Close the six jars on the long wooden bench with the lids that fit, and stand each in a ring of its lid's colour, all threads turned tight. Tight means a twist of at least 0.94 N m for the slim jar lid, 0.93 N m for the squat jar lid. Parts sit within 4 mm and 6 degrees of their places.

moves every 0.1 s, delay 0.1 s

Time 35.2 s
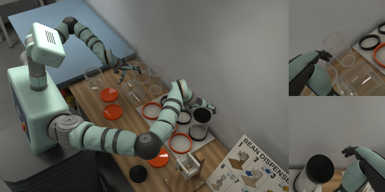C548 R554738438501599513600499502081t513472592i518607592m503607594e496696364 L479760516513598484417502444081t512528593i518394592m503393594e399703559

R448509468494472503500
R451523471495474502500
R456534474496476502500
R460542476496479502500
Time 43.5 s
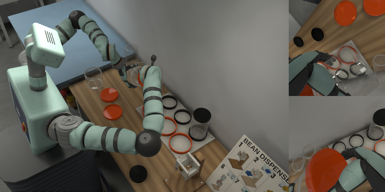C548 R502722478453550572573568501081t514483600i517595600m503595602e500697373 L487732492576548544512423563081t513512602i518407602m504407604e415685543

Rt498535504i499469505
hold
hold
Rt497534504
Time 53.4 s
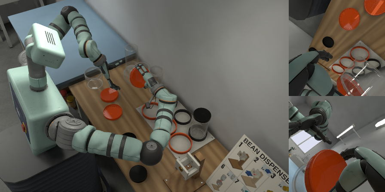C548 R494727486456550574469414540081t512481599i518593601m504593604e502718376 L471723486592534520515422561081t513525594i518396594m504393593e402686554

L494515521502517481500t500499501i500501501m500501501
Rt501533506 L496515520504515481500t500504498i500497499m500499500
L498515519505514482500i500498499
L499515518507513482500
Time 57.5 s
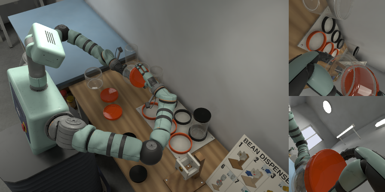C548 R494727486456550574469414540081t514481599i518593601m504593604e502718376 L482736500549452427448417520081t513517600i517400598m504403602e383719565

hold
Lt501500500i500503501m500502500
Lt500487503i500514505m500508501
Lt501469505i500524507m500514503
Lt502456503i500531507m500519503
R499499500497503504500
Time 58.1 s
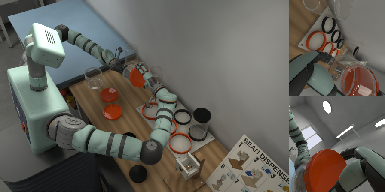C548 R494727486456550574469414540081t514481599i518593601m504593604e502718376 L482736500549452427448417520081t513514601i517404600m504405602e383719565

R499499500492508511500 Li499528505
R499499499486514520500
R500500499481519528500 Lt500460501
R500500499479521532500
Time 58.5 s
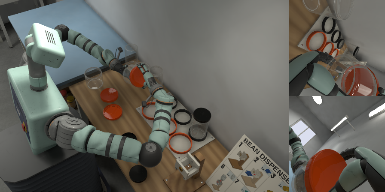C548 R494727486456551574489416553081t513481599i518593601m504593604e501717372 L482736500549452427448417520081t514511602i517406601m503406603e383719565

R499500499478522533500
R499501499477522533500 Lt498460501m501517502
R499501500478522533500
R498501500478523533500
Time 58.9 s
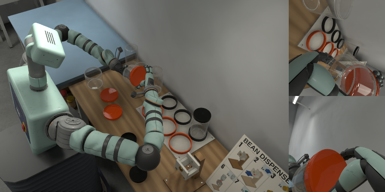C548 R494727486453553571546447571081t513481599i518593601m504593604e499708366 L482736500548452427448417520081t514511602i517406601m503406603e383719565

R498501500477522533500
R497500500477522533500
R497499500477522533500
R496499501479521531500
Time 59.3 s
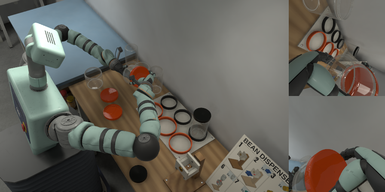C548 R494728485449551569584512553081t512481599i518593601m504593603e498691370 L482736500548452427448417520081t513511603i517406600m504406603e383719565

R496499501480519528500
R497499501483516523500
R497498502488511517500
R497498502493507510500 Lt497461500i501527505
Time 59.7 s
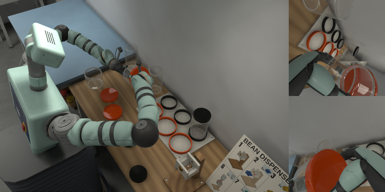C548 R493729485448550569582553524081t510481599i518593601m504593603e497685375 L482737501548452427448417521081t514511603i517405600m503406603e383719565

R498498502497503504500t505533506m500481502 L500497498
hold
Rt508533506i496471504
Lt495461500m502519502
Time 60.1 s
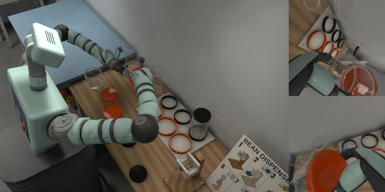C548 R493728485448550569578561515081t508481599i519593601m505593603e497683377 L482737501548452427449417521081t515511603i517405600m503406603e383719565

R498499502498502504500t509533506m499480502
R498499502495506509500
R498499502492508512500 Lt494461500
R498499502491509514500t508534506m500481502
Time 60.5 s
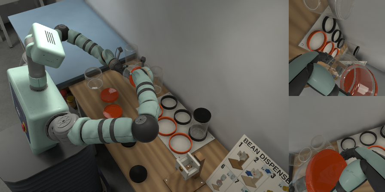C548 R493729485447549570574566510081t511481599i518593601m504593603e497683378 L482737501548452427449417521081t515511603i517405600m503406603e383719565

R498499502493508511500 Lt493461500
R498499502496504506500
Lt492462500
Rt509534506i496471504m499481502
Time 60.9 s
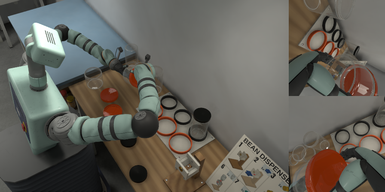C548 R492729485447548570565576497081t511481599i518593601m504593604e497681381 L482737501548452427449417522081t515511603i517405600m503406603e383719565

hold
R498499502497504505500 Lt491462500i502528506m503519502
R498499502492508512500t510534506
R498499501491508513500
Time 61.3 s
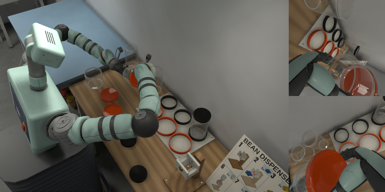C548 R492728485447547570561579493081t509481599i519593601m504593604e497681381 L482737500548452427450416522081t515511603i516405600m502406603e383719565

R498500501494505508500t514534506 Lt487462500
R498500502497503504500
Rt517535506m497480502 Lt483461499i504528506
Rt518535506i494470504
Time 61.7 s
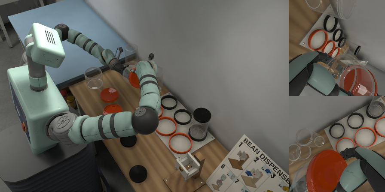C548 R492729485447548570555582486081t506482599i520593601m505594604e497680383 L482737500549452427451416523081t518511603i515405600m502406603e383718565

R499499501500500500500t519536505m496480501 Lt482461499i505528506m505519502
R500498500504496495500 Lt481462498
R501498500506494491500t520536505i493470503
R501499500507494489500
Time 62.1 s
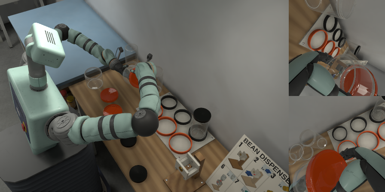C548 R492728485446548570562578494081t510482600i519594601m503593604e497681382 L482737500548452427451416523081t514510603i517405600m504406603e384718565

R500499501505495492500
hold
hold
R510492495492503499500t509536504i497470504m501482502 L511496492496498495500t491464499m501521502
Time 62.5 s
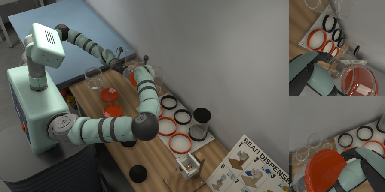C548 R493728485446548569570571505081t517481600i516594601m501592603e498682379 L482736500548451427450416523081t509510603i519405600m506405603e383718565

R521484489486503496500 L524494483489498493500e524536487
R530478486480504494500t507535505 L535492476484499491500t492464500m500522502
R536475484476504492500 L542491470481499489500
R539472483473504491500t505535505i498470504m501482502 L547489466477499488500t494464500
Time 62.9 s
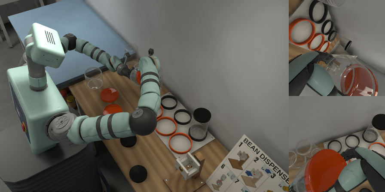C548 R503722479453566558576564490081t517481600i516593601m501592604e496678381 L494734493542433439444428540081t509510603i519405600m505405603e393730560

R540471483472505490500 L549488464476499488500
R538473484473505489500t504535505 L548487465476498488500
R535476486475504490500 L544487466478498490500t495464500i500528506m500522502
R530480488479503492500 L537489470481498492500
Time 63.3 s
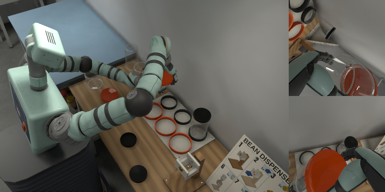C548 R521711471466589530584543467081t515481600i516593601m502593604e492668392 L515729480528410468435457563081t509510603i519405600m505405603e414750535

R523485491483503493500t504535505i498470504m502481501 L529490477485498493500t496464500
R512491495490503495500 L515494486492498496500
R502495499496503498500t502535505 Lt497464501m500522502
hold
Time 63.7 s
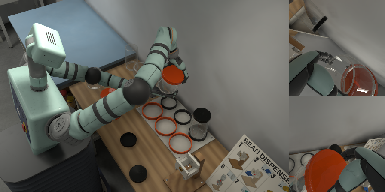C548 R530707467474596513586529459081t515481600i516593601m502593604e490665403 L525726472520403485433475570081t510510603i518405600m505405603e428749511

R498498501
R499499500499502499500 L499498500t498464501
R500499499499503499500t502534505i498470504
R499498500499501499500
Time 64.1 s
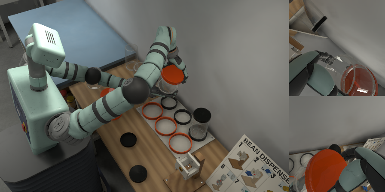C548 R530706468474596512586529458081t514481600i516593601m502593604e489665403 L525726472520403485433475570081t511511603i518405600m505406603e428749510

R498498501500497499500
R497498501500497499500
R497499500500499499500t501534505 Lt499464501m498521502
hold
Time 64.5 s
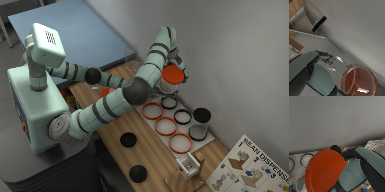C548 R530706468474596512588528461081t515481600i516593601m502593604e490665403 L525726472520403485432475569081t511511603i519405601m505406603e428749510

Rt499534505i499470504m503481501
R498498501
Lt500482503i500514504m499511502
Lt500499500i500500501m500500501
Rt498534505i499469504 Lt500501500i500499499m500499499
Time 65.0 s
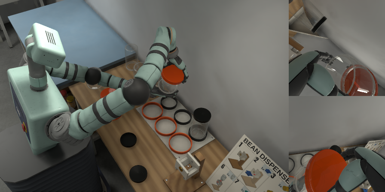C548 R530706468474596512588528461081t514482600i516593601m502593604e490665402 L525726472520403485432475569081t511511603i519405601m505405603e428749510

Lt499501500i500500499m500499499
Lt499500500i500500499m500499498
Rt497534505 Lt500499501i500498499m500498498
Lt500504497i500492494m499493494
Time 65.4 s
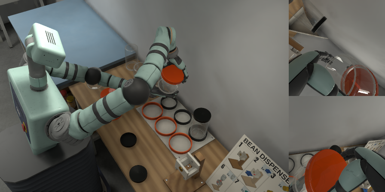C548 R530706468474596512588528461081t514482600i517593601m502593604e490665403 L525726472520403485432475569081t511517601i519402598m505402602e428749510

Lt501511492i499487489m499489490
Lt503515488i499490491m499488490
Lt499508493i499495496m499494496
Rt497533505 Lt500502498m499500501
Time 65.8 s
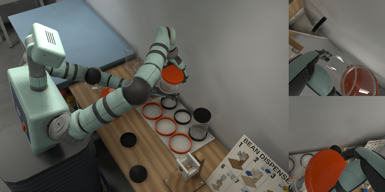C548 R530706468475596512588528461081t513482600i517593601m503593604e490665403 L525726472520403485432475569081t512527594i518391590m504392593e428749510

Lt500498501i500501502m500503503
R498498500500499500500 Li500503503m500503502
Li500504503
hold
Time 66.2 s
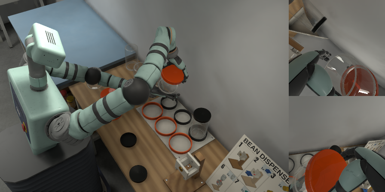C548 R530706468475596512588528462081t513482600i517593601m503593604e490665403 L525726472521403485432475568081t512528592i518391591m504393594e428749510

hold
L496503501
L495511502
L494516504502499503500
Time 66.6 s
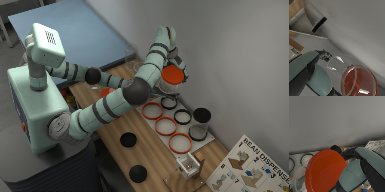C548 R530706468474596512588528462081t512482600i517593601m503593604e490665403 L525727472521403485432474568081t513528592i518394592m504393594e428749510

L492519505506498509500
R499496500 L491517506509498514500
R499492500500500499500 L491511506510497516500
R500495495499499498500 L491508507511497518500
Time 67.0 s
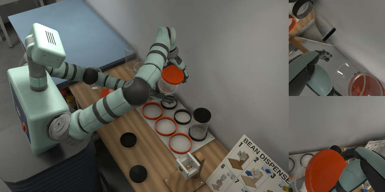C548 R530706468474596512588528462081t512482600i517593601m503593604e490665403 L523735474533408478434461564081t513528592i518394593m504393594e422754518

R503504488498497496500 L490507509513496519500
R505514483498496495500 L489509511514495520500
R505520481498497496500 L488510514515494521500
R505523480498498497500t496533505i499469504 L487511516516494522500
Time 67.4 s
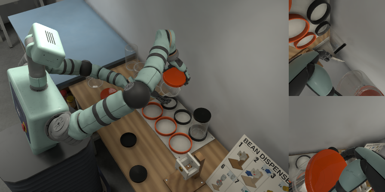C548 R532708463479597509591523465081t512482600i517593601m503593604e491666398 L520741478559427466446433551081t513528592i518394593m504393594e414753533

R505524481498498498500 L486512519518492523500e495459532
R504523481499498498500 L484513521520490524500e498456527
R504523480499498498500 L483513521521490524500e502453520
R504523480499498498500 L484514521522489524500
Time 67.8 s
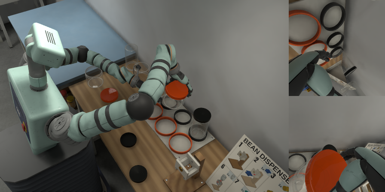C548 R535720455483598506593518467081t510482600i517593601m503593603e493670389 L515748486584463460470408524081t513528592i518394593m504393594e410738547

R505523481499498497500 L485514521523487523500
R505524480498499497500t500533506m502480502 L485514521525487522500
R504524481498499498500 L486514520527487521500
R504524481499498498500 L486515520528486519500
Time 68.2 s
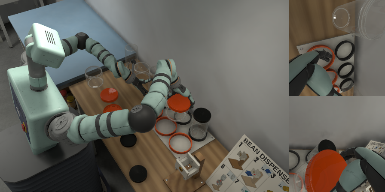C548 R538731446487599503594514469081t510481600i518593601m503593604e495676381 L508757495596506472503401488081t513528592i518394593m504393594e413719550

R505523481499498497500t501534506m501481502 L487515520529486517500
R504523481498498497500 L487515519531487516500
R504524481498498498500e501509491 L488515518532488515500
R504525483498498497500t502534506m501482501 L489515516532489513500
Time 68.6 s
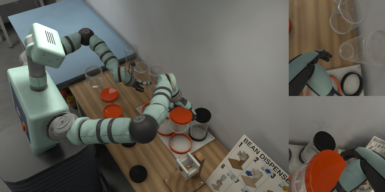C548 R540742437490600500596509472081t510480599i518592601m503592604e496681374 L502765506593538501533420451081t513528592i518394593m504393594e422709542

R503525486497497496500 L491514514533490511500
R501525490498498497500 L494512512534492509500
R500524495499499498500 L496509510535494509500
R499519499499499498500 L500507507533495508500
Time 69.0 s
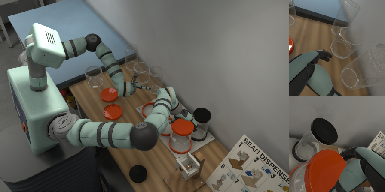C548 R542755431495600497597504475081t512481599i517592601m503592604e496685371 L498772514583544535553458426081t513528592i518394593m504393594e433708526

R498512501 L505506505530497506500
R498505501 L508504505522499504500
L510503506510500502500
L507501505
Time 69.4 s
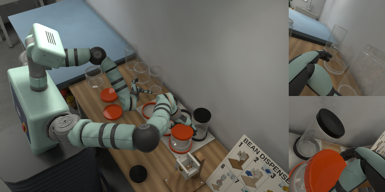C548 R543761431496600496597503476081t513481599i517592601m503592604e498688372 L500775518577532556559498419081t513528592i518394593m504393594e438716511

L502500503
L499499501500500499500
hold
hold
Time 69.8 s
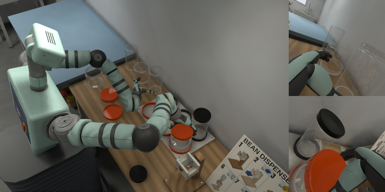C548 R542761431496600496597503476081t513481599i517592601m503592604e498688372 L502776519577531556559500419081t513528592i518394593m504393594e438719510

R499503500499500500500
R500507501498500501500
R500508501498500500500
R499507501 L499498500
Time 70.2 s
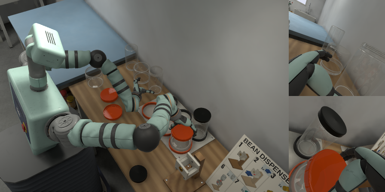C548 R543763431495600494597503476081t513481599i517592601m503592604e498689373 L502776519577531556559500419081t513528592i518394593m504393594e438719510

R498507500
R498507500
R498506500
R498504500
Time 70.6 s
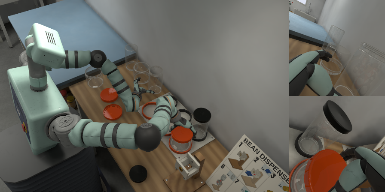C548 R543767431496600494597502476081t513481599i517592601m503592604e499691375 L502776519577531556559500419081t513528592i518394593m504393594e438719510

R499501500
hold
hold
R498499500500500500500t500526506i498477504m501487501
